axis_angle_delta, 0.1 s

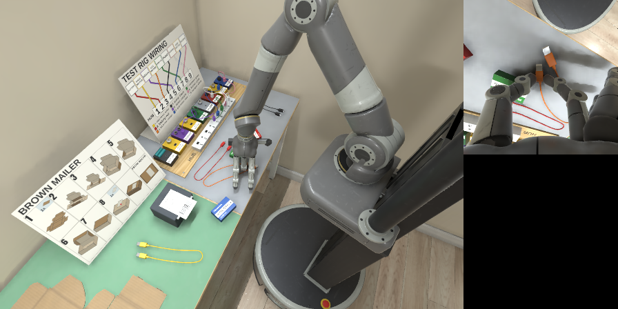R 434 76 824, 0 -1 -100, -60 80 0, 11, tips 0 -20 176, 30 123 158, 0 14 178, -30 123 159. Base. Camera 64 595 1777, 37 -44 -82, -76 -65 0

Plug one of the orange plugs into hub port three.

position: 0.0 0.0 0.0; rotation: 0.66 0.69 0.30 0.3; gripper: 0.0; thumb: 0.0 0.7 -0.2; index: 0.0 -0.7 0.6; middle: 0.0 -0.8 -0.3; ring: 0.0 -0.8 0.6
base: 0.0 0.0 0.0
